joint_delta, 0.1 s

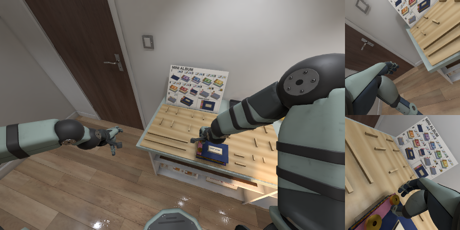R joints 140 7 15 126 22 21 11, 479 -189 75, 0 0 -100, 99 -14 0, 32, tips 13 17 104, 20 62 105, 5 62 105, -8 34 56. L joints 136 54 43 131 56 19 -21, 458 247 117, -1 1 -100, -100 -1 1, 81, tips 13 25 94, 18 -104 95, 4 -105 96, -11 -105 93. Torso joints 680. Base. Camera 135 -4 616, 71 -4 -71, -6 -100 0

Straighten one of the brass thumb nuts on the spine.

R494507496499488509477501t500500500i500500500m500500500r500500500 Lt500501500i500501500m500500500r500501501 B500500500
